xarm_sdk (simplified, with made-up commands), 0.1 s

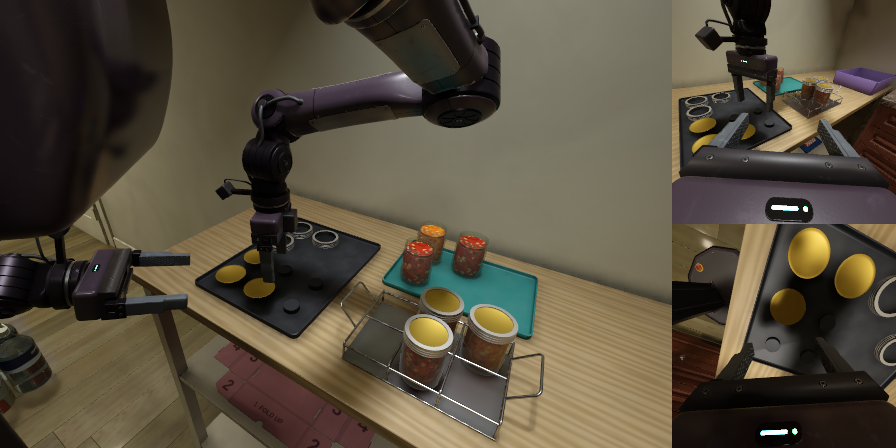R 348 -210 100, 0 0 -100, 95 -31 0, 88. L 249 -62 155, 12 -98 -18, -99 -12 0, 100. Base. Camera -192 -202 476, 85 -21 -48, -22 -98 3
right.set_servo_cartesian([347.6, -210.2, 99.8, -179.7, -0.1, 72.1])
right.set_gripper_position(681)
left.set_servo_cartesian([248.6, -61.8, 154.6, 178.5, -79.9, -81.6])
left.set_gripper_position(772)
base.move(0.0, 0.0, 0.0)

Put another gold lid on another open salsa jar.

right.set_servo_cartesian([368.0, -176.2, 85.3, -179.8, -0.2, 84.4])
left.set_servo_cartesian([248.7, -60.8, 154.8, 178.6, -79.8, -81.6])
base.move(0.1, 0.0, 0.0)
